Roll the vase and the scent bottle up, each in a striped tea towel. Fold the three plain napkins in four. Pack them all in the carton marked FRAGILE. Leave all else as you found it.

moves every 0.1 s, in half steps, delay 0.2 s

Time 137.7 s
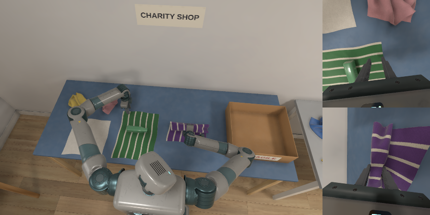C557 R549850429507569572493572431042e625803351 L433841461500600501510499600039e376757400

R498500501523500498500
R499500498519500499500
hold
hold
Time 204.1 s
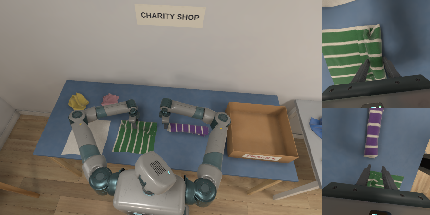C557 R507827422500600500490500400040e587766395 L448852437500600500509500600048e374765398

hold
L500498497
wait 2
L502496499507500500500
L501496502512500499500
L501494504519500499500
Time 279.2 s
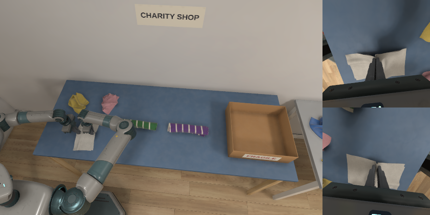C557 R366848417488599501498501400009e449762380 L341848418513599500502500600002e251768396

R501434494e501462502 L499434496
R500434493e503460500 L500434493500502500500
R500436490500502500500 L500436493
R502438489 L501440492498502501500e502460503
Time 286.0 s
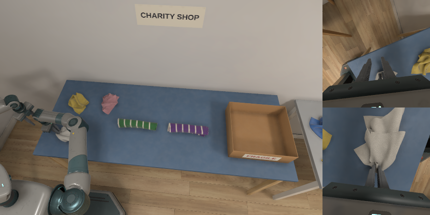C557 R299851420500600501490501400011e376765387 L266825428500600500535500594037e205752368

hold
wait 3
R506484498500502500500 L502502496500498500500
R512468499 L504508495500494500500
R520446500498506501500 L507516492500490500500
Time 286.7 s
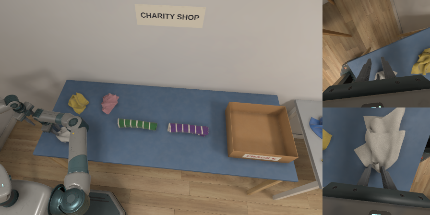C557 R299851420500600501490501401036e376765387 L266826428500600500535500594037e206752368

R529432499498506501500e528458511 L510522490500486500500e506506508
R539424499499508498500e536452511 L517524490500484500500
R543426498499510498500e537452510 L521520492500484500500
R545440497498512501500 L526514495500488500500
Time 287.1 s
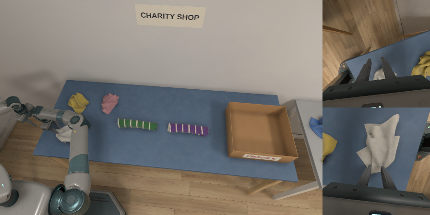C557 R304840420500600500486500401036e382758389 L268830427500600500528500596037e206753369

R548458494498514501500 L529508499
R556476488498522501500 L538504501500508500500
R563484484501528502500 L550496508499522498500
R568488474501532502500 L566492511499530498500
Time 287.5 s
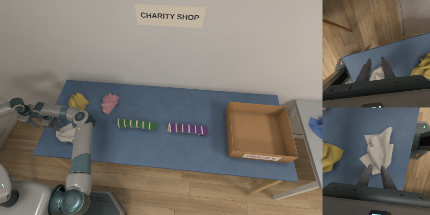C557 R312832419500600500477500403036e392752391 L273832427500600500524500597037e209754372

R573490468501534504500e583486501 L580490513498534497500
R576492461500534503500e583490498 L591490515498534497500
R576492459500534503500e585488494 L596488516499534496500
R572494457500534503500 L598488515500534497500
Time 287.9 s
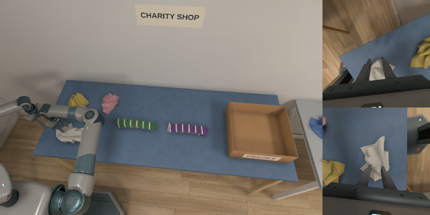C557 R325830415498600502457500410036e408749391 L286831430502600498543501590037e218755379

R566496458500534503500 L595492514500534497500e576500549
R559496462501536502500 L593494511500534497500
R549498466501536502500 L589496509498536497500
R542502469501536502500 L584502505498536497500
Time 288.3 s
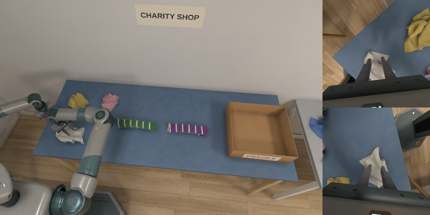C557 R337830407496600503438500421036e422747390 L303830433503600497561500579037e230754388

R537504473501536502500 L581504505499538498500
R535510474501538502500 L578510505499538498500
R534514475501538502500 L577512503499538498500
R532516476501538502500 L576516501499538498500e573510525
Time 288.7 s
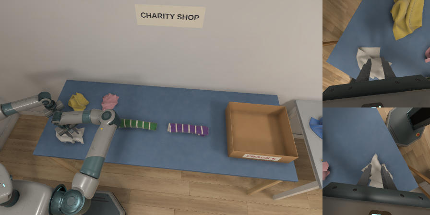C557 R344831403496600505422500438036e429747388 L318831434503600494578501562037e243756394

R528518477501538502500 L577518500500538497500
R523520478500536500500 L573518501500536497500
R519520481500534500500 L566520498499534498500
R512518486500528500500 L553516498499528498500
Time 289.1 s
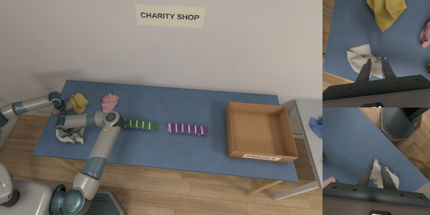C557 R349834399496600507409500458036e434750387 L332834435503600493591500542037e256758398

R507514490501520502500 L539512496500520500500
L522506499502510499500
L509502498
hold
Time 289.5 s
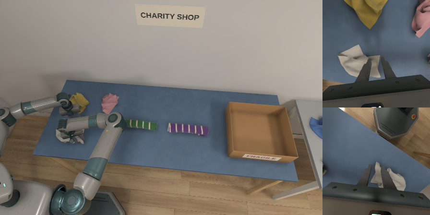C557 R351837397497600508404499471036e436752386 L340837435502600492596501528037e264760400

hold
hold
R500498497
hold
L499498498
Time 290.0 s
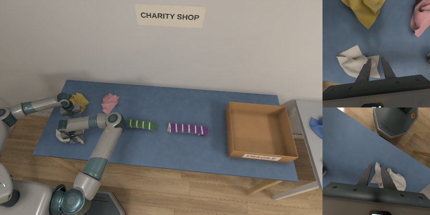C557 R351837397497600508404499471036e436752386 L340837435502600492596500528037e264760400

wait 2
L499498498
hold
R499498496
hold
R499498498500498500500 L496498498
R500498503500494500500 L492498499500496500500
R500498507500486500500 L486498501500490500497
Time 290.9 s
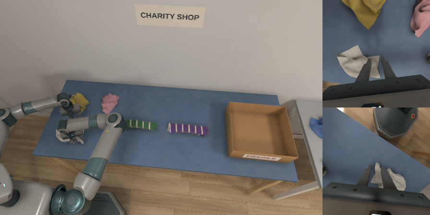C557 R351837397497600508404499471036e436752386 L340837435502600492596500528037e264760400

R500498510502478499500 L480498503500484500500
R500498513502470499500 L474498502501480502500
R499498516500466500500 L470498503501476502500
R499498518500464500500e501496502 L470498503501476502500
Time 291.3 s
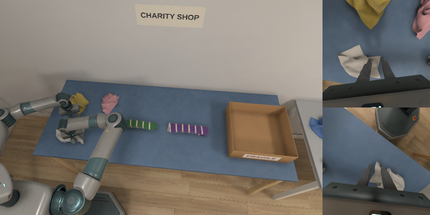C557 R351837398496600508408500462036e436752386 L337837436503600492594500535034e260760399

R500498520500464500500e498494504 L470498503500474500500
R498498521500464500500 L471498501500474500500
R498498521500464500500 L473498500501474502500e478494494
R498498521502464499500 L473498500501476502500
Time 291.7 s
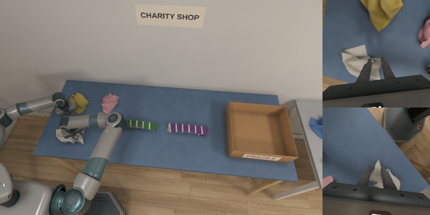C557 R351837402495600506419500442036e436751386 L331837437503600493587500549034e255760398

R499498523502464499500 L474498499501476502500
R499498523502464499497 L474498499500476500500
R498498524500464500500 L474496499500476500500
R497500522500462500500 L477496499501476502500
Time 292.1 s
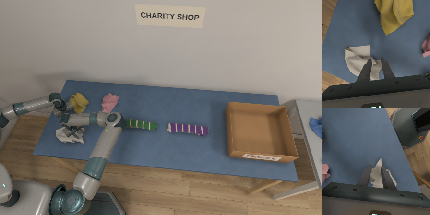C557 R350837406494600505432500427036e435751386 L327837437504600494580501561034e252759397

R498500524500464500500 L479498498501474502500
R498498524500464500500 L479498498501474502500
R498498524500464500500 L478498497501474502500
R496498525502464499500 L478498497501476502497
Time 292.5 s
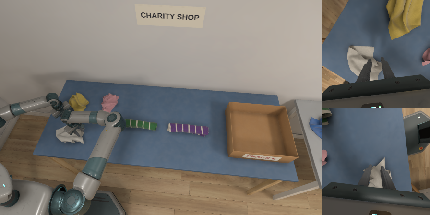C557 R350837411493600503453500412033e434752387 L322837437504600495567501574034e247759395

R496498525502464499500 L479498495501476502500
R496500528500464500500e484504505 L482500496500476500500
R493504530500464500500e479504505 L482502496500476500500
R488510534500464500500 L481510494499476498500
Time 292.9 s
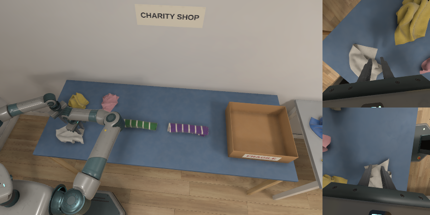C557 R349837416493600502475500403033e432752387 L318837437504600497555500584031e243759394

R479518535502462499500 L480518490499476498500
R475526533502464499500 L482526489500476497500
R474532532503464500500 L486532491502478499500
R481536524501468502500 L490536493500480500500
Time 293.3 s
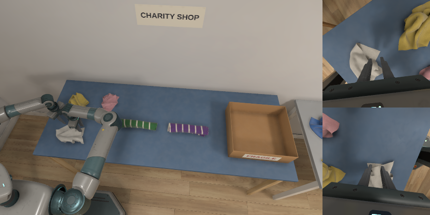C557 R346840423493600500498500400033e426755389 L314840436506600497541501591031e239761392

R488542514501474502500 L497542492500484500500
R496548505501484502500 L499548496500490500500
R499554498 L502552499e511528502
R500552497e489530498 L500552497500498500500e511526502
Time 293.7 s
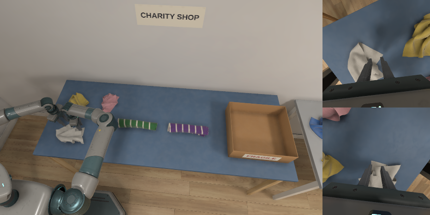C557 R343847427493600498517500401033e421760390 L313847435506600498530500595031e238766391

R503542498e489524498 L502542499e510520503
R503528498502500499500 L500528497
hold
hold
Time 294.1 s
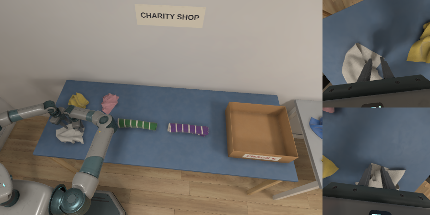C557 R342856427493600498519500402033e420765389 L312856435506600498529500596031e239769391

hold
hold
R502498499
hold
R503498500
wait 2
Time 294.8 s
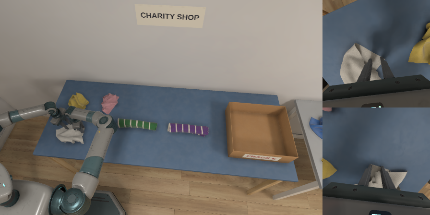C557 R343857427493600499519500402033e419765389 L312857435507600498529500596031e239770391

hold
L502500499
R500500497 L503502498
R500504497 L503504498
R500506497 L502504496
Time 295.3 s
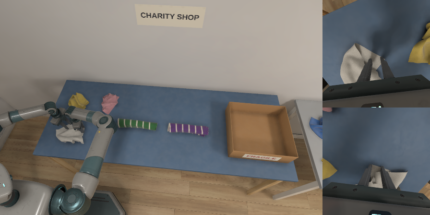C557 R343857427493600499519500402033e419765389 L312857435507600498529500596031e239770391

R502506499500500500489 L500504497500500500490
L500506497
R502504499
R500506497500500500497 L500504497
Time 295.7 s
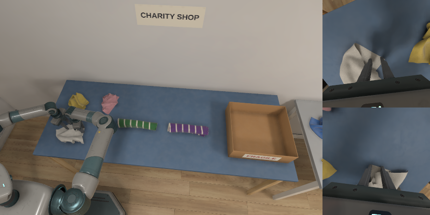C557 R343858427493600499519500402022e419766389 L313858435507600498529500596021e239770391

hold
hold
R502504496498500501490 L500504497500500500490
R502504496498500501491
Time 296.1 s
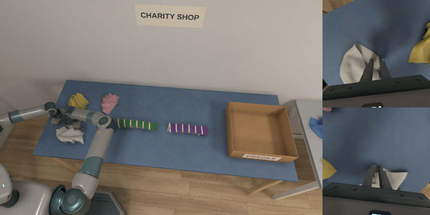C557 R343858427493600499519501402019e419766389 L313858435506600498529500596021e239770391

L500504497500500500497
R502506496
R502506496500500500495 L500504497497500500495
R502504496500500500495
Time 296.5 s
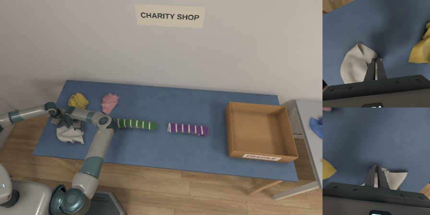C557 R343858427493600499519500402010e419766389 L313858435506600499529499596007e239770391

hold
L500504497500500500500
hold
hold
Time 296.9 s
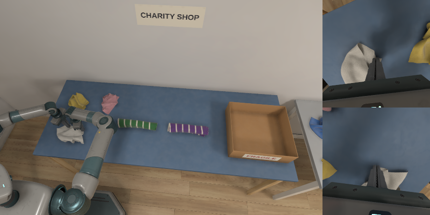C557 R343858427493600499519501402002e419766389 L313858435507600498529500596002e239770391

hold
R502506499
hold
hold
R502504496
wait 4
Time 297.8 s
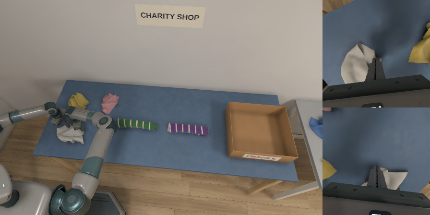C557 R343858427493600499519501402002e419766389 L313858435507600498529500596002e239770391

R502506499 L500502497
hold
L500504497
R502504496
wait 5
R502506499
hold
hold
R502504496
hold
hold
hold
R502506499
hold
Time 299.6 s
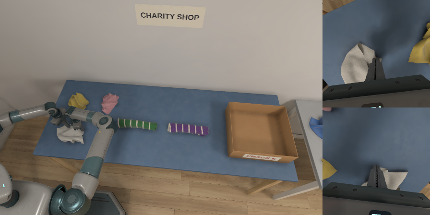C557 R343858427493600499519500402002e419766389 L313858435507600498529500596002e239770391

hold
R502504496
hold
hold
R502506496
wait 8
R503504498
hold
R502506499
hold
hold
R502504496
hold
hold
R503494498 L499494496
R505480496499500498500 L498480497500498500500
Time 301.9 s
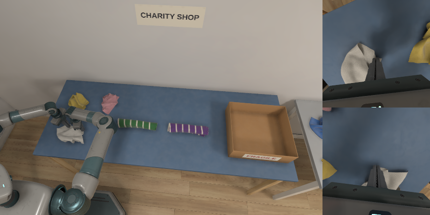C557 R343858427493600499519501402002e419766389 L313858435507600498529500596002e239770391

R508460497499502498500 L496460495501494502500
R510440493500504497500 L496440495501492502500
R514428492500506497500 L498430491500492503500
R516426491500506497500 L498426491500490503500
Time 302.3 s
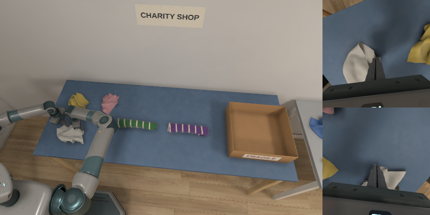C557 R344852427494600499517500402002e421763389 L312852435506600499526500597002e238767390

R523426491500508497500e517452500 L499428488500486503500
R526430488500508497500e520452497 L500428487500482503500e500476503
R531428485500508497500e529452496 L504430482500480503500e501458504
R535432479498508497500e531458492 L506432478500478503500e500460503
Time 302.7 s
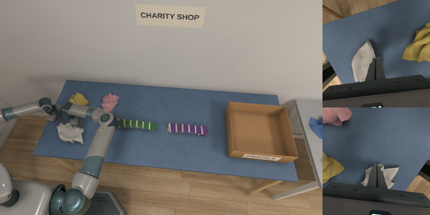C557 R347839426496600500513500401002e425753389 L311839434505600499518500598002e236761390

R539430479498508497500 L507430475500478503500
R542434476498508497500 L507432472498478504500
R544434475500508497500 L509432471498478504500
R544436472500508497500 L509434468500480503500
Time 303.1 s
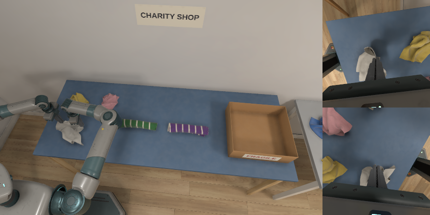C557 R353827422497600500508500400002e432745387 L312827430503600500504500600002e235753390

R546434471500510497500 L509436466500480503500
R545436470498510497500 L508436464500478503500
R542436469498508497500e536460481 L508436467500478503500
R539438469499506498500e535458479 L509438466500480503500
